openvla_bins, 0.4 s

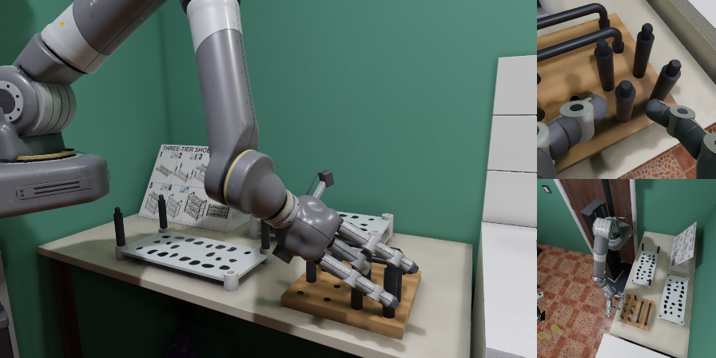R 143 147 662, 66 53 52, 53 16 -83, 35, tips 0 -30 176, 30 124 157, 0 28 178, -30 122 159. Camera 410, -2 -98 -20

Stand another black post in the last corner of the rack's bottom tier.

143 144 140 127 129 128 37 128 132 128 128 127 128 128 124 127 128 127 129
